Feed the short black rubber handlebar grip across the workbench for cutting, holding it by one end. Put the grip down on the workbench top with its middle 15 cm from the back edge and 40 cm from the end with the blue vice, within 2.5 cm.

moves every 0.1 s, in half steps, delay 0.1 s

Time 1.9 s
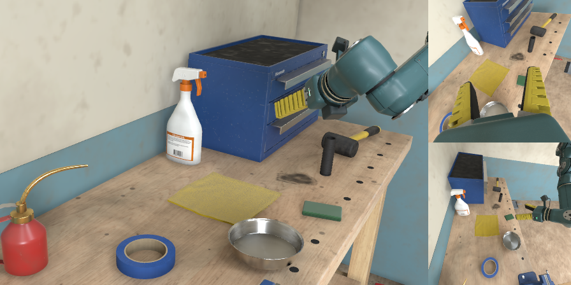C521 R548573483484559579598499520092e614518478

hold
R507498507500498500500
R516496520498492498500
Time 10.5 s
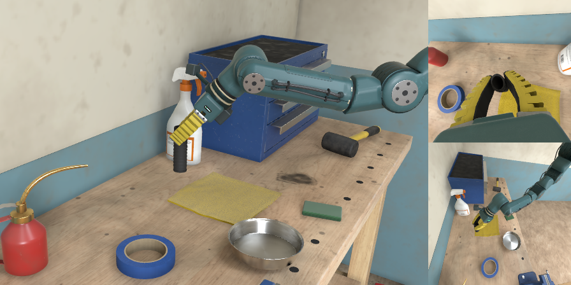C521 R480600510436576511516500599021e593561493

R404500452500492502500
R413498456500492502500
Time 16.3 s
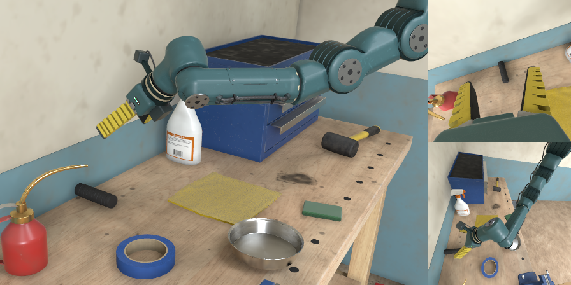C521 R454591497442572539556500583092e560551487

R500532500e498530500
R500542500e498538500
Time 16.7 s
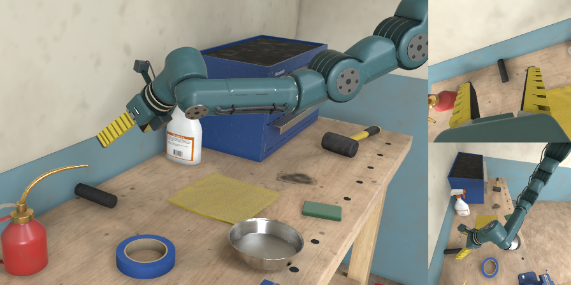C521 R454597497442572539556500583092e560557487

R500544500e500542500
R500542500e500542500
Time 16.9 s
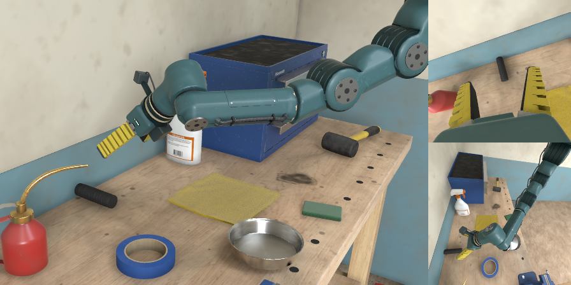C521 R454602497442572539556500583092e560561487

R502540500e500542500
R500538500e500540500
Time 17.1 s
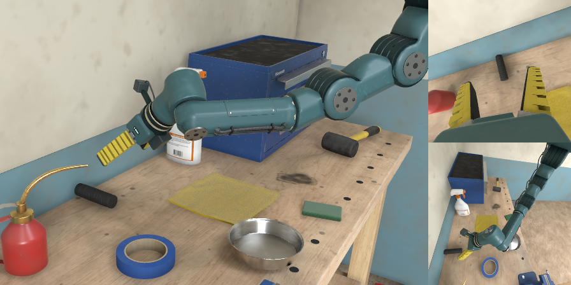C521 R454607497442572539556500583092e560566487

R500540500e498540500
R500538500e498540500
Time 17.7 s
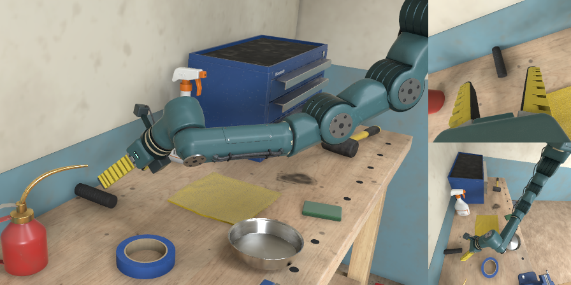C521 R454620497442572539556500583092e560579487

R500538500e498540500
R500536500e498540500
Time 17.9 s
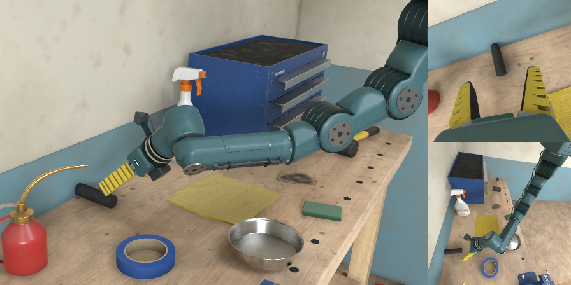C521 R454624497442572539556500583092e560583487

R500528500e498538500
R500516500e498524500
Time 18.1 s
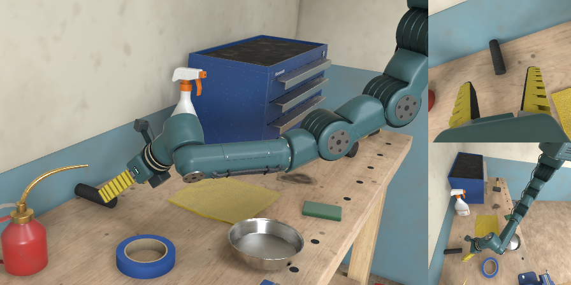C521 R454628497442572539556500583092e560587487

hold
hold
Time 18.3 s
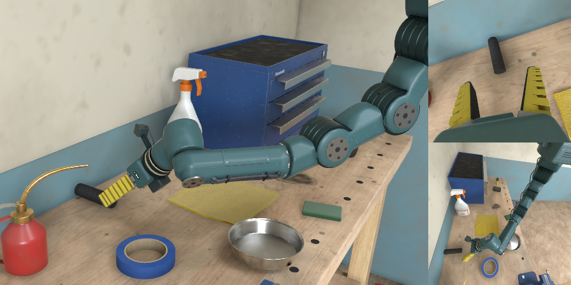C521 R454630497442572539556500583092e560591487

hold
hold
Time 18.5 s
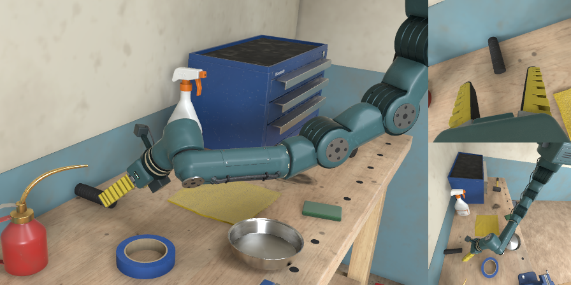C521 R454630497442572539556500583092e560590487

hold
R493502505500500500496
R483506513500500500486
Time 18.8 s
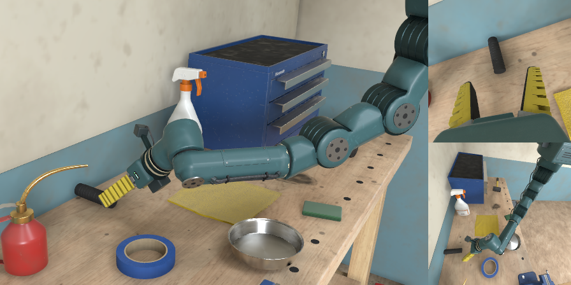C521 R454630497442572539556500583092e560590487

R469516522500498500500
R459524528500496500489
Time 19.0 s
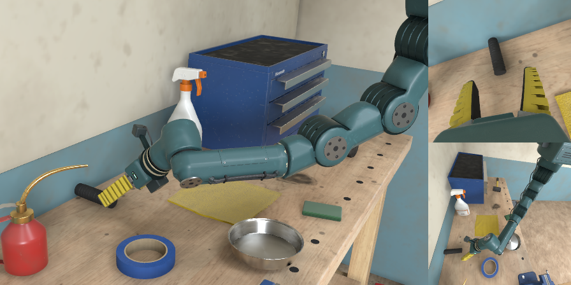C521 R453631498442572539556500583080e559589488

R462528527
R469528522498498500488
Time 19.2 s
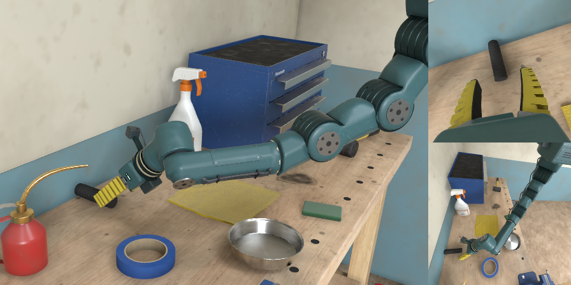C521 R448633501442572538555500584072e555587488

R481522514
R488514508500500500460
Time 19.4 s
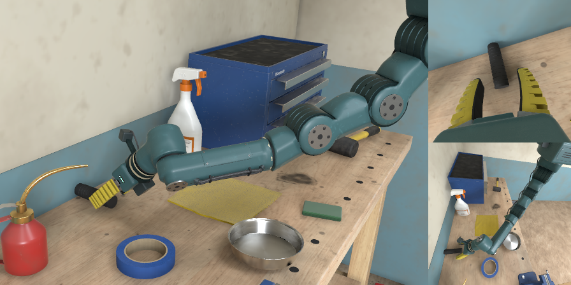C521 R445636503442572538555500584063e551584489

R493508503500500500460
R496504501500500500461
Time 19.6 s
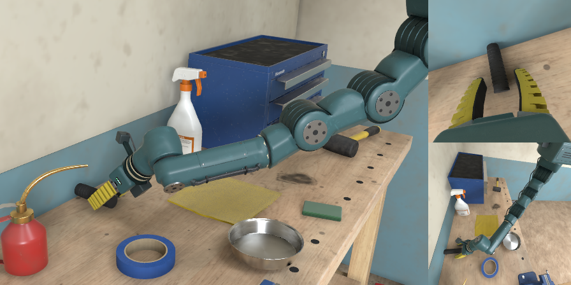C521 R443638504442572538555500584054e549582489

R500502502
hold
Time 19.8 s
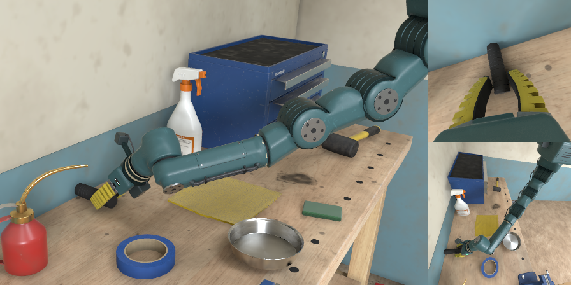C521 R443638504442572538555500584029e548581489

hold
hold
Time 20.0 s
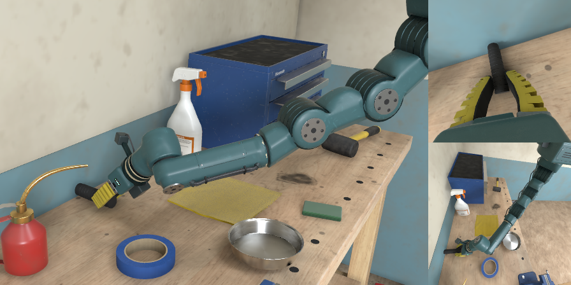C521 R443638504442572538555500584024e548581489

R509498496500498500492
R521492488
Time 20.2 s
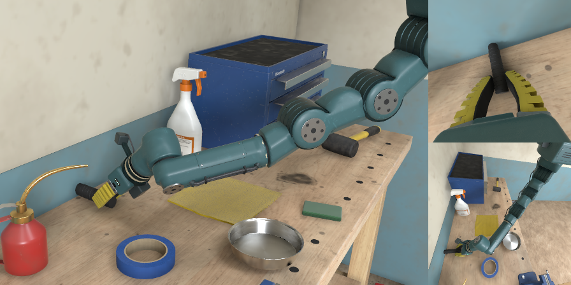C521 R443638504442572538555500584022e548582489

R535482477500494500500
R545470468500488500500
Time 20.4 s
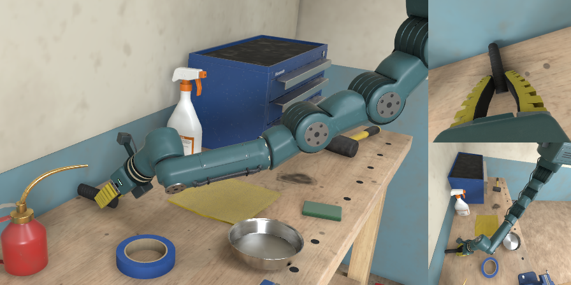C521 R445638503442572537554500584020e551584489

R560458467500484500500
R567454471500482500506
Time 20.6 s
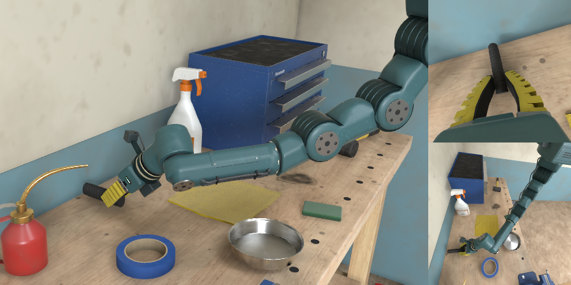C521 R450635500440572535550500587020e558589489

R561476474502482500500
R546502477502484500500
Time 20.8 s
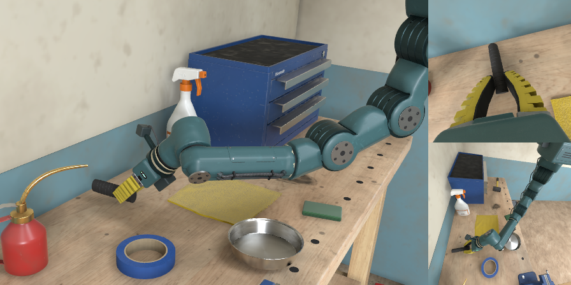C521 R457630497438572530544500590020e566594490

R524518482
R508518491500496500500
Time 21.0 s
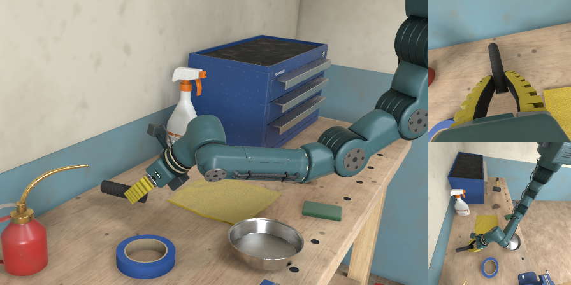C521 R463630494436572527539500592020e572597491

R498512498
hold
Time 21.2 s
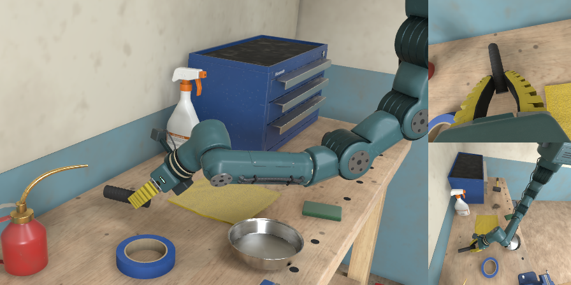C521 R464632493435572526537500593020e573598491

hold
R500500500
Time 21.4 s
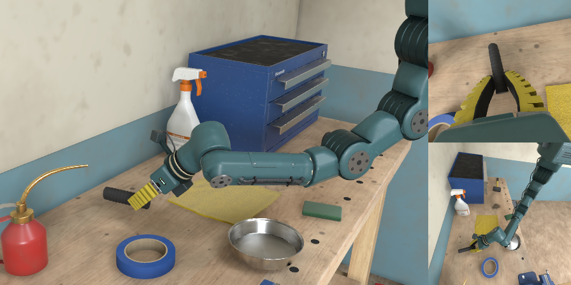C521 R463632493435572526537500593020e573598492

R500502500
R500508500
R500514500
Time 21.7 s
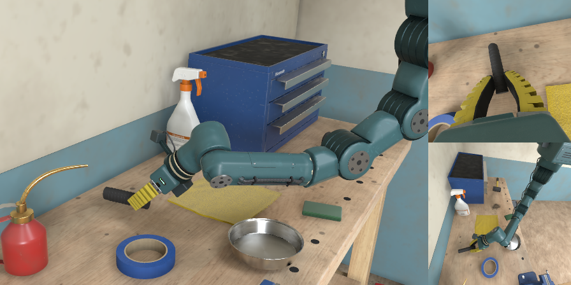C521 R464632493435572526537500593020e573598492

R500522500
R500526500
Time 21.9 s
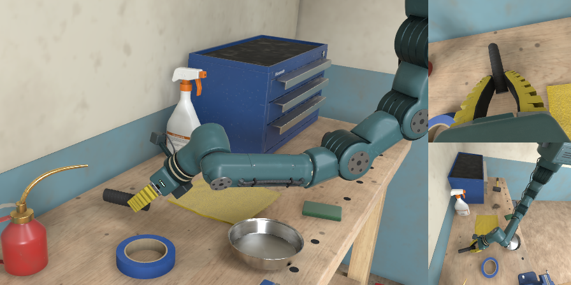C521 R463634493435572526537500593020e573599492

R498520500
R500512500
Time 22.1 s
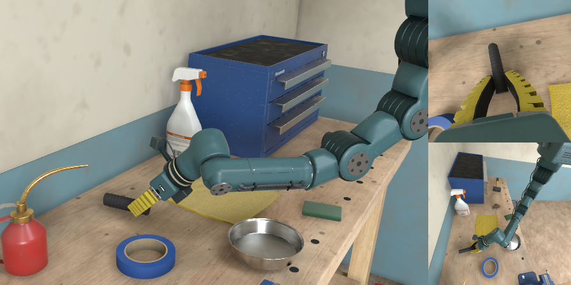C521 R463637493435572526537500593020e573599492

R500506500
hold
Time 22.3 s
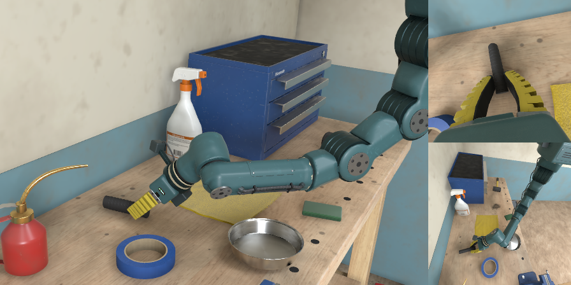C521 R463638493435572526537500593020e573599492

R500500500498500500500
hold
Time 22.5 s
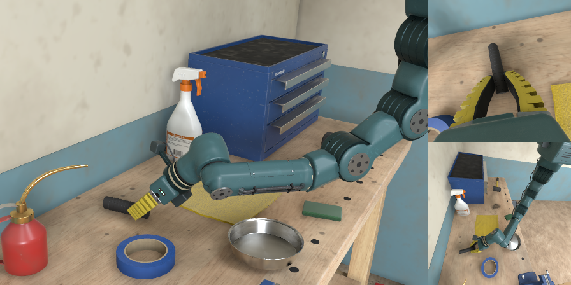C521 R463638493435572526537500593021e574600492

hold
R500502500500500500532
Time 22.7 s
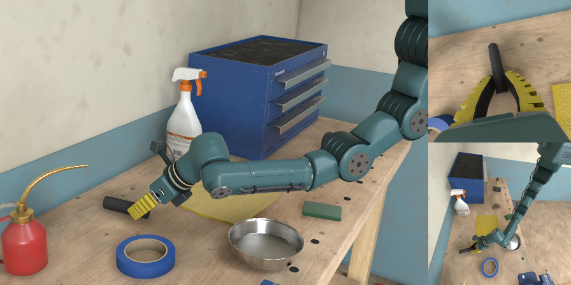C521 R463638493435572525537501593020e574600492

hold
hold
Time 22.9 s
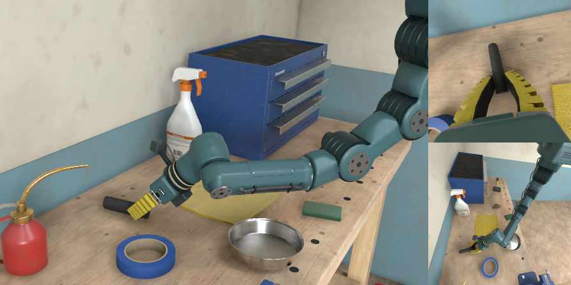C521 R463638493435572525537501593021e574600492

hold
hold
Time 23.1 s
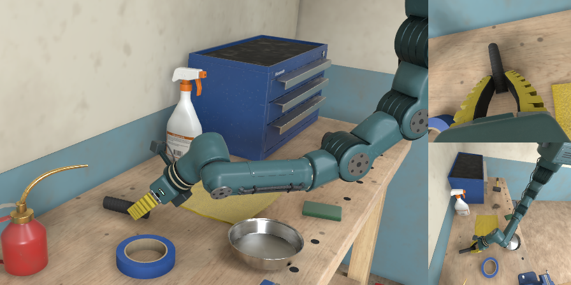C521 R463638493435572525537501593020e574600492

hold
hold
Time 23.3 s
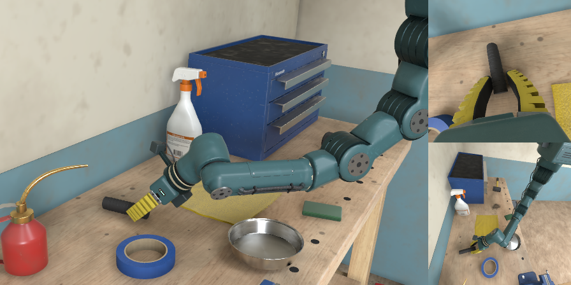C521 R463639493435572525537500593037e574600492

hold
R500496500500500500523
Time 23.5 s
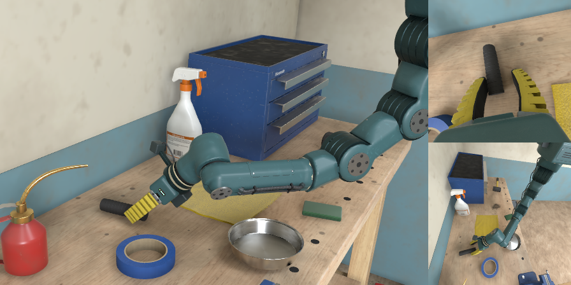C521 R463638493435572525537501593051e574600492

R509488496
R520476492500500498520
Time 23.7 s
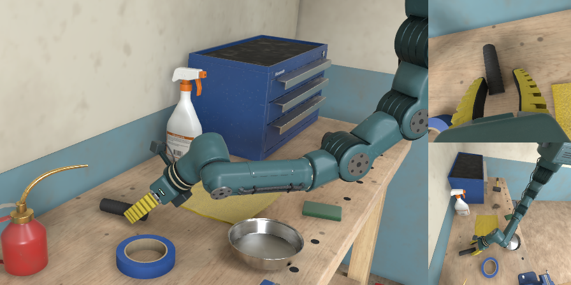C521 R463638493435572525537501593059e574600492

R538456485499500496500
R545434481499502494506
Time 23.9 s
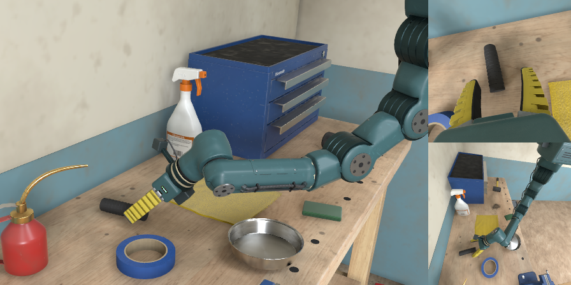C521 R466636492436572525537500593080e575600492

R547430481499502494500
R538436483499500496506
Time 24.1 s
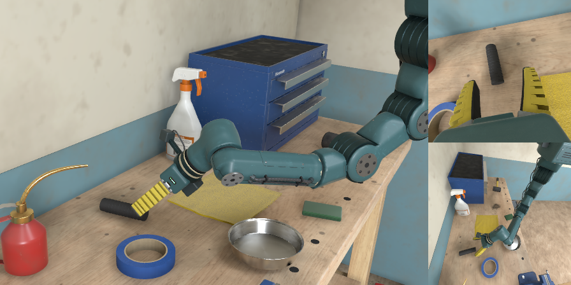C521 R470629491437573525537500593086e578600492

R529454488499500496500
R518470493
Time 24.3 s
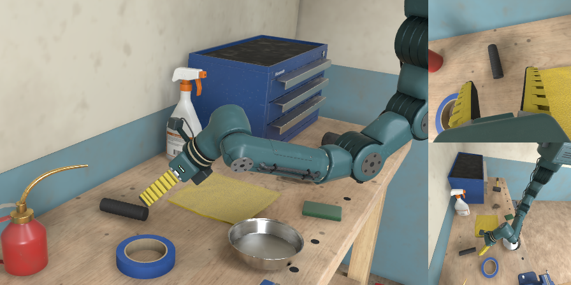C521 R475622489438574525537500593092e580599491

R507486495
hold
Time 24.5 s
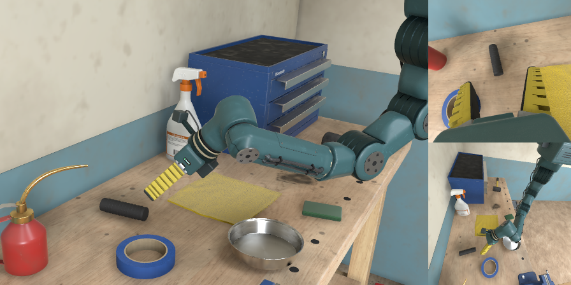C521 R477619488439575525537500593092e581598491

R500500500
hold
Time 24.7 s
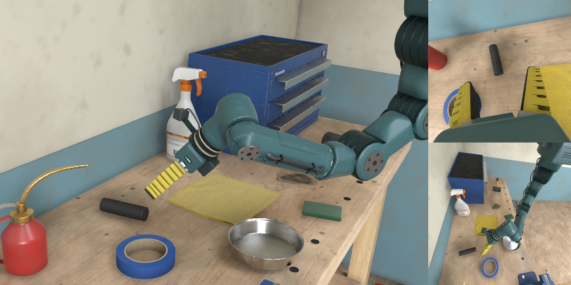C521 R477618488439575525537500593092e580598491

hold
hold
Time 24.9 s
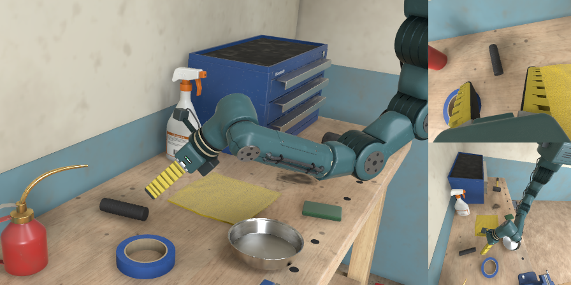C521 R477618488439575525537500593092e580598491

hold
hold
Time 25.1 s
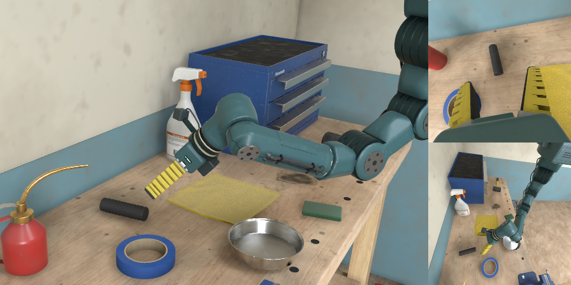C521 R477618488439575525537500593092e580598491

hold
hold
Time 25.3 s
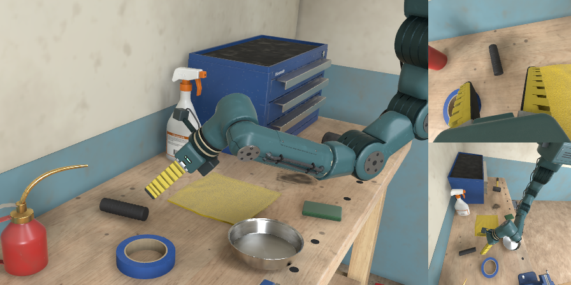C521 R477618488439575525537500593092e580598491

hold
hold
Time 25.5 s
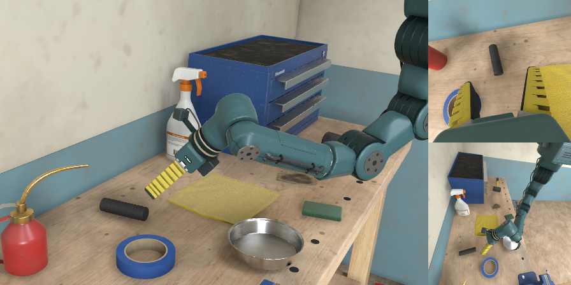C521 R477618488439575525537500593092e580598491

done
